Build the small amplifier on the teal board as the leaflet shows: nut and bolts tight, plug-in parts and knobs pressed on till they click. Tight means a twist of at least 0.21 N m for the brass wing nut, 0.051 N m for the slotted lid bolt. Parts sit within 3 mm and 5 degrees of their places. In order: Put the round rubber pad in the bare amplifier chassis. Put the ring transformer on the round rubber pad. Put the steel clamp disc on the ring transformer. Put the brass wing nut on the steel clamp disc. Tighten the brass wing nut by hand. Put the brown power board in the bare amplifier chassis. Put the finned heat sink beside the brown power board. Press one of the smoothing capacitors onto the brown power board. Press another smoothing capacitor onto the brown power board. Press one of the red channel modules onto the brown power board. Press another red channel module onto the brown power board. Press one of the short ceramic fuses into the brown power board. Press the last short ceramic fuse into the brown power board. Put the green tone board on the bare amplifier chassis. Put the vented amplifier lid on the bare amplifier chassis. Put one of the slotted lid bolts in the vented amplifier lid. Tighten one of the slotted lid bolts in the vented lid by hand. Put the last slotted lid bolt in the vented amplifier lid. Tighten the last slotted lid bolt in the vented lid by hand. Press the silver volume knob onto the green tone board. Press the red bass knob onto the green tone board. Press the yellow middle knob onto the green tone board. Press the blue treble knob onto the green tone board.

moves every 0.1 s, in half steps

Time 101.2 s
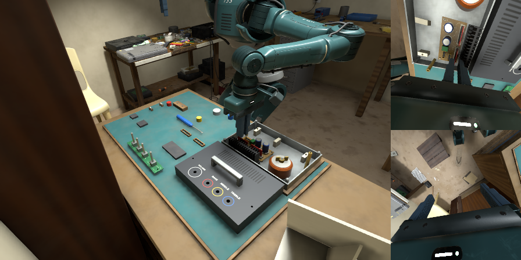C536 R461548565500600501525501403110e485505634 L532605382501600501422501438009e600550409

L430468556
L410494571500500500500
L402506579
L402508579
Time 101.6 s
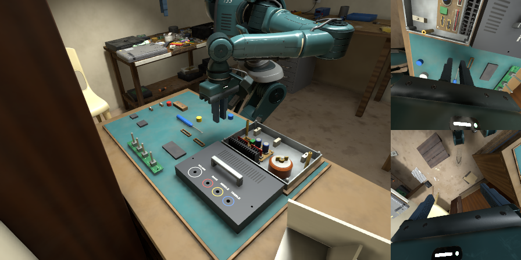C536 R461548565500600501525501403110e485505634 L516599394501600500422501438017e588546403

L401508581
L401508581
L402508579
L402508579e388474497
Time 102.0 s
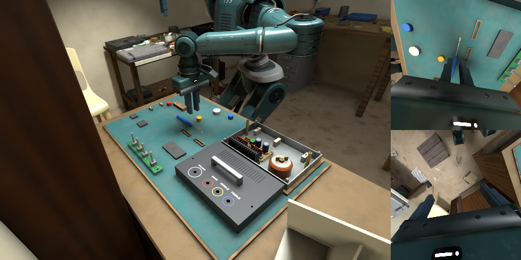C536 R461548565500600501525501403110e485505634 L493601413502600500422501438017e565541398

L402506579502504502500e384470506
L402504577500508504500e383476516
L402506579500512502500
L399508581500516502500
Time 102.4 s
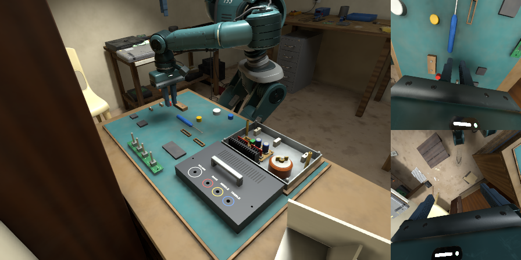C536 R461548565500600501525501403110e485505634 L472602430501600500419501442017e540536402

L401508581500516502500
L406510577500512502500
L424516560
L445526542
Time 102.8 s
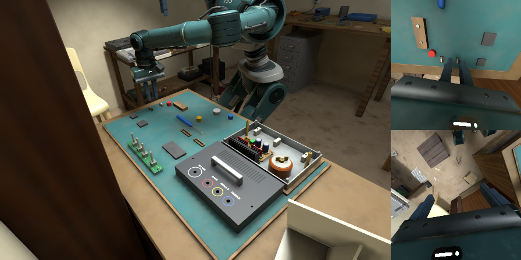C536 R460548565500600501525501403110e485505634 L455604445501600500414500449017e518537412

L469536521
L488542508500498500500
L498528500500492500500
L500510500502484502500
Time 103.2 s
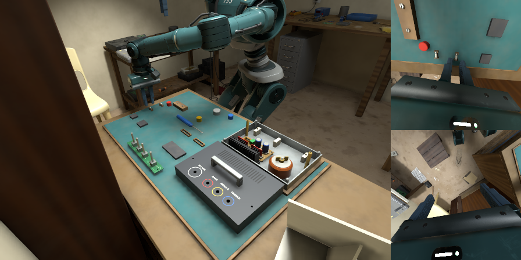C536 R461548565500600501525501403110e485505634 L449612449501600500415501448017e513540415

L502500500502482502500
L502500498500482500500
hold
hold
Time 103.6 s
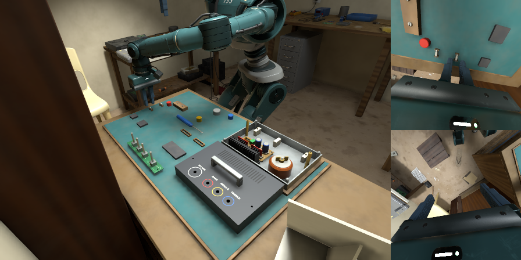C536 R461548565500600501525501403110e485505634 L449612449500600500422500437017e514540415

hold
L498508502500500500491
L496518504
L498522502
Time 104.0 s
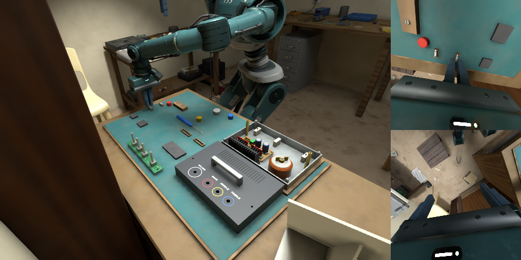C536 R461548565500600501525501403110e485505634 L449615449500600500422500437007e513541415

L500518500
L500512500
L500504500
hold
L500504500500500500493
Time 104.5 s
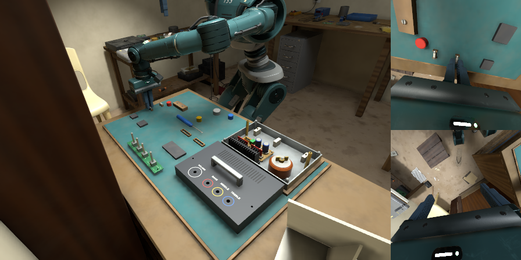C536 R461548565500600501525501403110e485505634 L449616449500600500422500437007e513542416

hold
hold
hold
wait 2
L500478498500506500500
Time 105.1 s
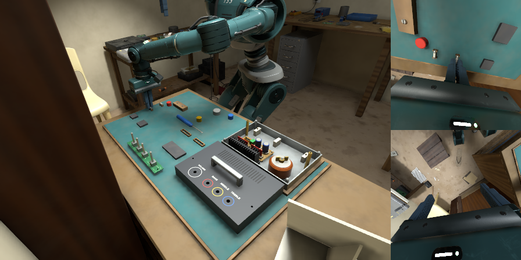C536 R461548565500600501525501403110e485505634 L449616449500600500422500437004e513542416

L504452496500512500500e506472496
L522436485500516500500
L545440471500516500500
L572462452500512500500
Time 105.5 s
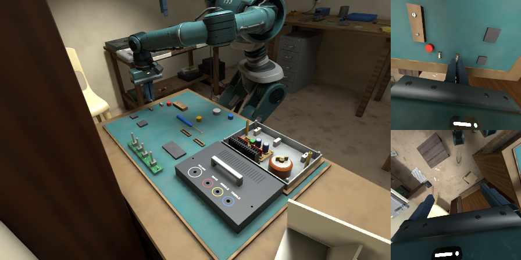C536 R460548565500600501525501403110e485505634 L453605446500600500416500445004e519536412

L592486439
L602496431500498498500
L602496429500490498500
L602496431500484498500
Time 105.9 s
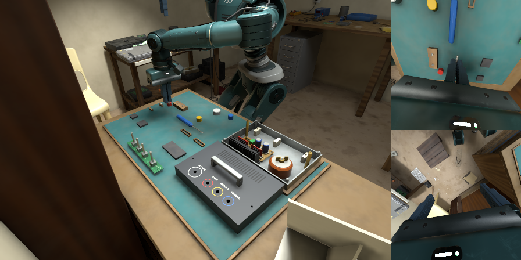C536 R461548565500600501525501403110e485505634 L471603434500600500416500446004e541537401

L602498431500482500500
L602496431500486500500
L600496431
L600496431
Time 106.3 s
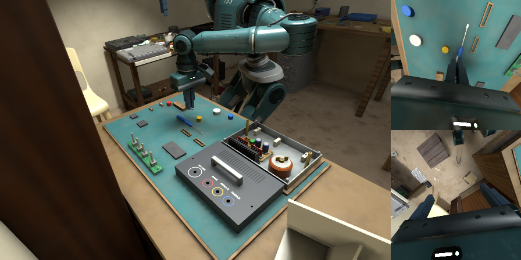C536 R461548565500600501525501403110e485505634 L492602420499600500422500437004e568542399

L600496431
L600496433
L600498433498500498500
L602498431e593530543
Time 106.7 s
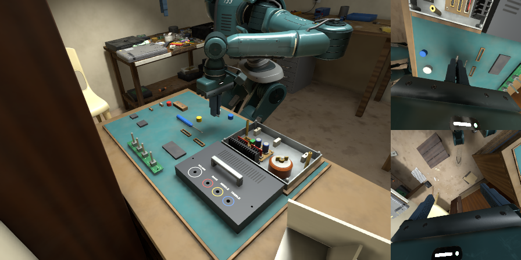C536 R461548565500600501525501403110e485505634 L516601403499600500422500438004e591547404

L600498433e585530547
L586506443e563522540
L567518454e545512531
L541532471e525506519
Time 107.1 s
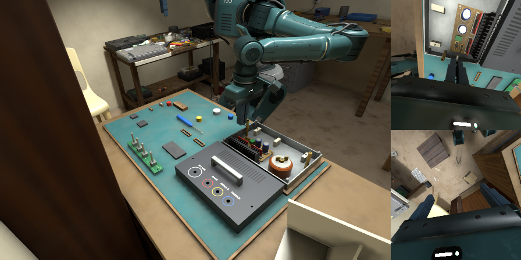C536 R461548565500600501525501403110e485505634 L533602392500600500422500438004e606552413

L518542485e510502508
L506548494e502500502
L500546498500502500500
L500530500
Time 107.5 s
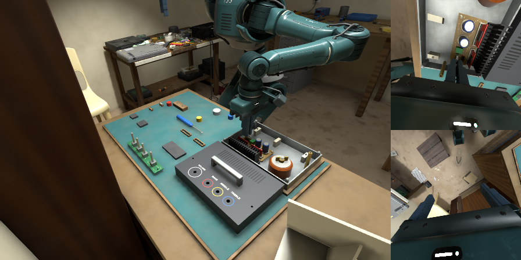C536 R461548565500600501525501403110e485505634 L537610389500600500422500438004e607552414

hold
hold
hold
hold
L498504502500498500500
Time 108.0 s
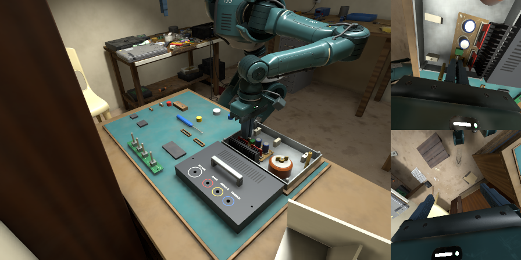C536 R461548565500600501525501403110e485505634 L537613389500600500421500438004e607552414

L498508502500496498500
L498508502
hold
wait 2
L498502500500500500510
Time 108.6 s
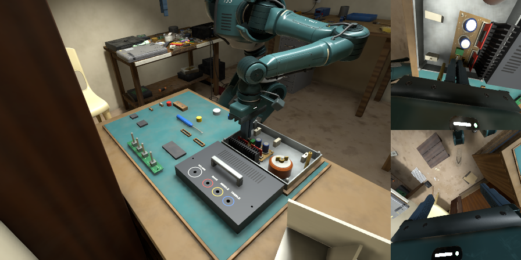C536 R461548565500600501525501403110e485505634 L537614389501600500422501437004e607551413

L498502500502500500505
L498496500
L500488500
L502486500
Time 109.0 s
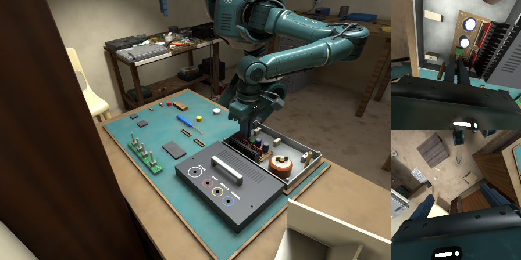C536 R461548565500600501525501403110e485505634 L536613389501600501422501437008e606551413

L502492500
hold
hold
L500500500498500500492
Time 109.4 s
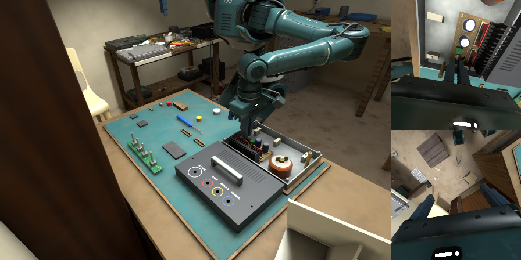C536 R461548565500600501525501403110e485505634 L536612389501600501422501437008e607551413

hold
L500500500500500500500
hold
hold
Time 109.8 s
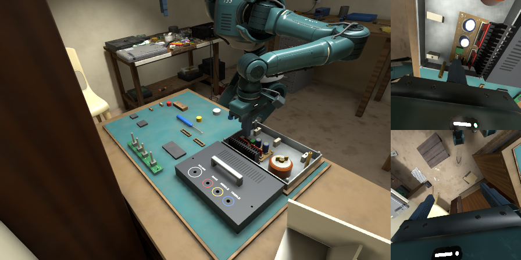C536 R461548565500600501525501403110e485505634 L536612389501600500422501437000e607551413

L504502494
L506504490
L506510492
L504514496e502508502
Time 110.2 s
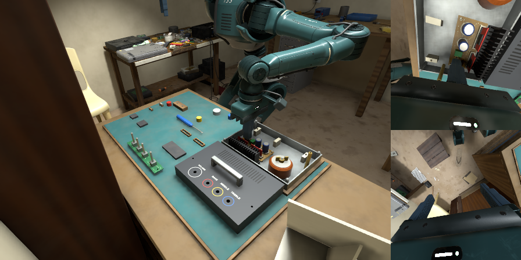C536 R461548565500600501525501403110e485505634 L537613388501600500422501437000e607551413

L502514498
L500516500
L500514500
hold
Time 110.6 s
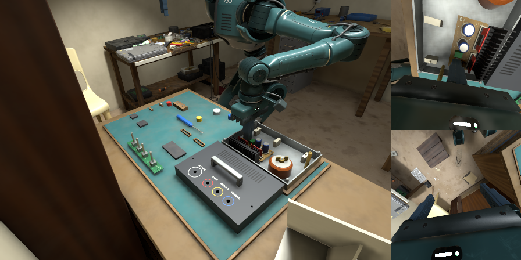C536 R461548565500600501525500403110e485505634 L537614388501600500422501437000e607552413

hold
L500484500
L498456502
L488432512
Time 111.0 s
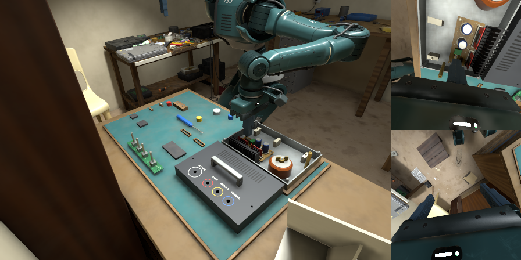C536 R461548565500600501525501403110e485505634 L537608388501600500422501437000e607552413

L471430527500500500517e482500487
L442454550e465496475
L418484569e443488462
L403500583
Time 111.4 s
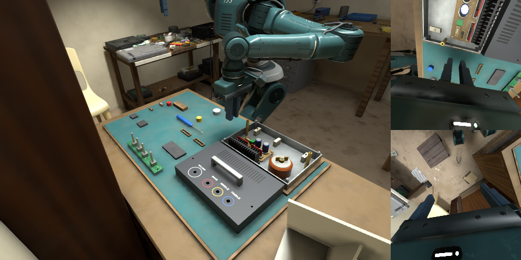C536 R461548565500600501525501403110e485505634 L526600398501600500422501437017e600550409

L403506583
L403506585502500502500
L403506585
L401506585500506502500
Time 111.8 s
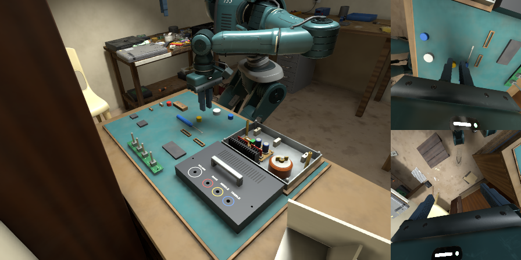C536 R461548565500600501525501403110e485505634 L503601418501600500422501437017e579544400

L403506583500512500500
L403504583502520502500e374470496
L403506583502526502500
L403504583500528502500
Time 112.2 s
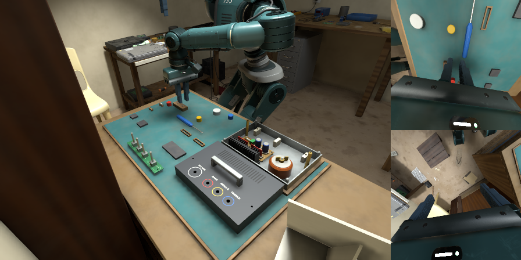C536 R461548565500600501525501403110e485505634 L483603436501600500413501450017e551538399

L403506583500524502500
L405506583502518502500
L410506577502512502500e393490547
L426514562500502502500
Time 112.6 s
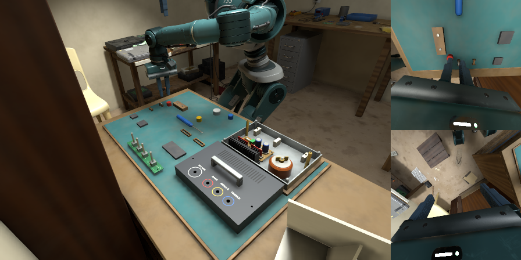C536 R460548565500600501525501403110e485505634 L464604453500600500408500460017e526535408

L447526542500490502500
L473538521500482500500
L490542508502480500500
L498530500500480502500
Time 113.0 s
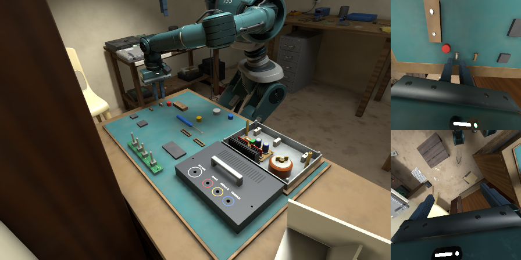C536 R461548565500600501525501403110e485505634 L459612457501600500414501449017e517538413

L498510498500480502500
L500500500500480500500
L500500500500480500500
L502500500500488500500
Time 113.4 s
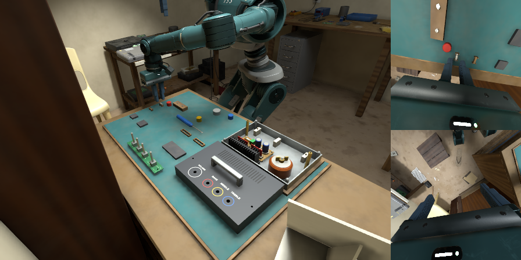C536 R461548565500600501525501403110e485505634 L459612457500600500421500439017e517539413

hold
hold
hold
L498508500500500500492
L496518500
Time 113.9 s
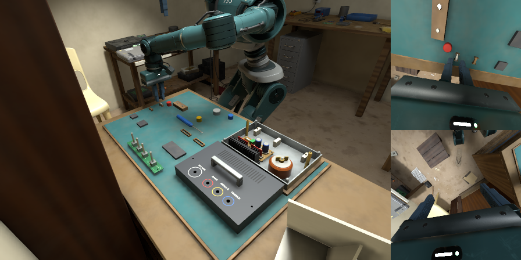C536 R461548565500600501525501403110e485505634 L459612457500600500422500437016e517539413

L498522500
L498518500
L500510500
hold
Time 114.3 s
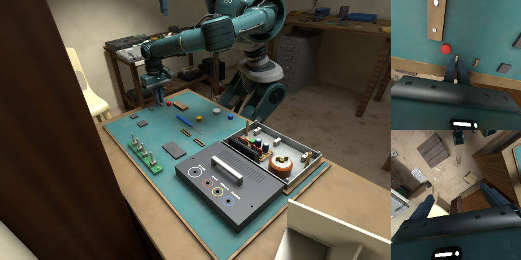C536 R461548565500600501525501403110e485505634 L458616457500600500422500437008e516540413

L500504500500498500492
hold
L500504500500500500500
hold
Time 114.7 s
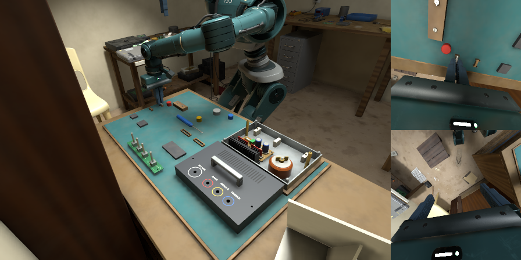C536 R461548565500600501525501403110e485505634 L458616457500600500423500437004e516540413

hold
hold
L500476500500506500500
L504450496500514500500
L521438481500516500500
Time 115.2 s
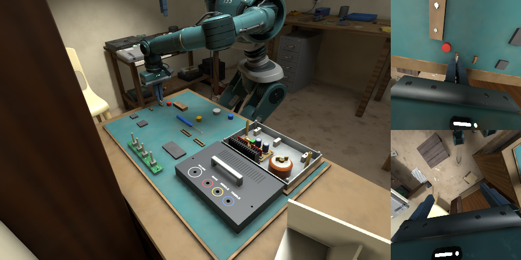C536 R460548565500600501525501403110e485505634 L459611457500600500419500441004e517538413

L543444459500514500500
L568462438e583482457
L582480423500504500500
L591492417
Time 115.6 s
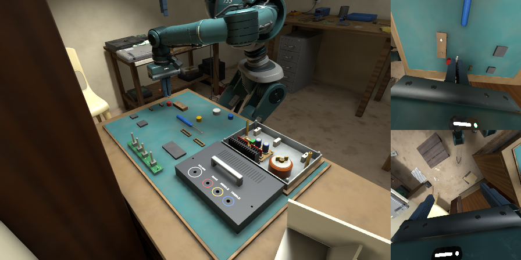C536 R461548565500600501525501403110e485505634 L471603445499600500416499446004e534535404

L591492417500498498500
L591492419500490498500
L591492417498484498500
L591492415498484498500
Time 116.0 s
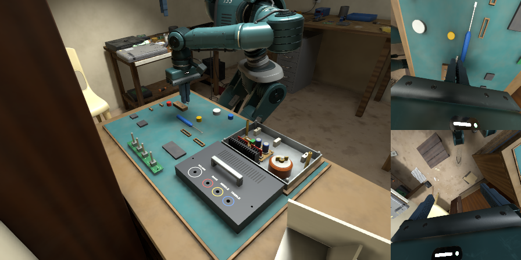C536 R461548565500600501525500403110e485505634 L490601428500600500419500441004e560539398

L591490415500488500500
L591492417500494500500
L591492415
L591492415e595532533
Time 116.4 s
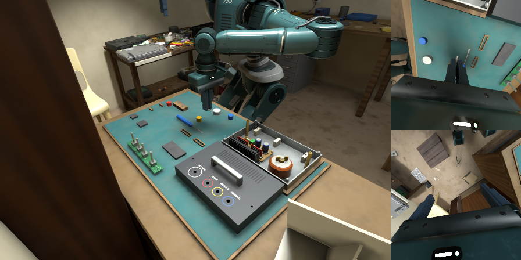C536 R461548565500600501525501403110e485505634 L509599410499600501422500437004e585545402

L589492417498500498500e581532535
L587494419e573528536
L580500424e561518534
L560516446e541512525
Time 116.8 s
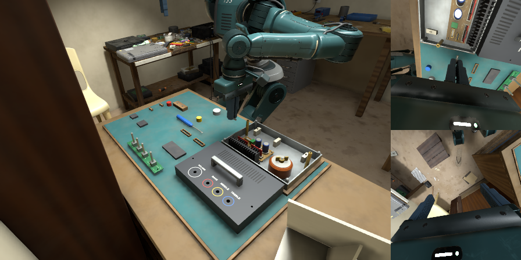C536 R461548565500600501525501403110e485505634 L527598393499600500422500437004e601551409

L537534465e525510517
L517546481
L506550492
L502550498
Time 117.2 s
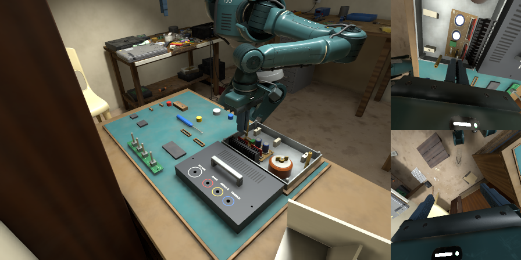C536 R461548565500600501525501403110e485505634 L533605388500600500422500437004e604552411

L500546500
L498528500
L498510500
hold
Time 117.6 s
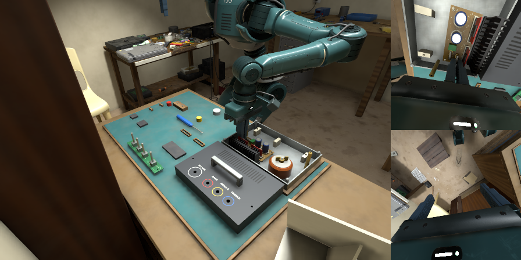C536 R461548565500600501525501403110e485505634 L533613388500600500422500437004e604551411

hold
L500500500
hold
hold
L500506500
L500510502502502498500
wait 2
